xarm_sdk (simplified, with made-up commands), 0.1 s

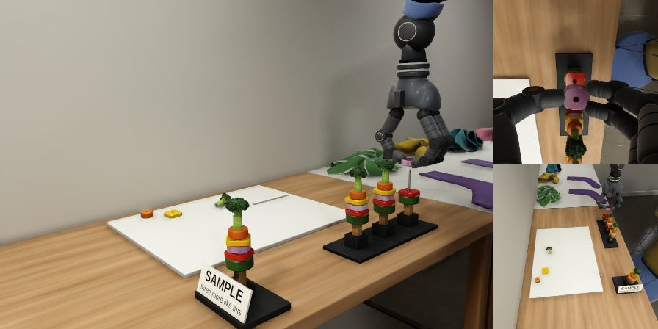R 486 -297 139, -2 1 -100, -92 40 2, 25, tips 0 -25 157, 15 22 160, -15 23 160. Camera 291 642 349, 52 -82 -21, -85 -53 -4
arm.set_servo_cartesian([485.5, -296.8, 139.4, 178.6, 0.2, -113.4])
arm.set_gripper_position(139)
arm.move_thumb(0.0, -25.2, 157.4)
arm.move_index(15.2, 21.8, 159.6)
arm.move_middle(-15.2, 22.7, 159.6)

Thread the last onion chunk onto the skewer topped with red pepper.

arm.set_servo_cartesian([486.1, -296.6, 133.0, 178.7, 0.0, -113.3])
arm.set_gripper_position(58)
arm.move_thumb(0.0, -20.0, 155.6)
arm.move_index(15.2, 16.3, 157.4)
arm.move_middle(-15.2, 16.9, 157.4)
